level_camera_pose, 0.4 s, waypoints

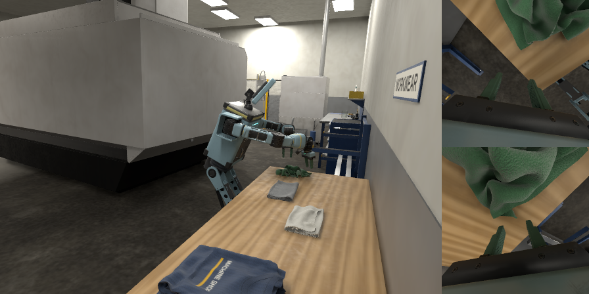R 704 581 2121, 20 98 7, -34 0 94, 45. L 563 542 2281, 2 100 0, -99 2 -15, 55. Base. Camera 1449, 0 20 98, 100 -2 0
R676645780520598507466500594045 L641636820502600500401502485055 B500500500

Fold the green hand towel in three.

R676651780520598508462500593039
